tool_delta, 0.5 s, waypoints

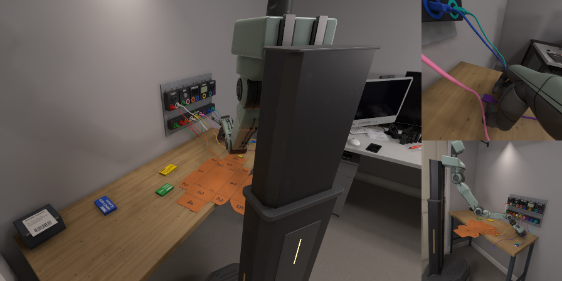R 74 682 1400, -36 90 27, 61 1 79, 15, tips 22 32 128, 23 81 130, 8 52 90, -14 49 80. Base. Camera 689, 0 45 89, 100 0 0

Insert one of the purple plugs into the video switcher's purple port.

R495500514499500501501t500499501i500500500m500500500r501500499 B500500500
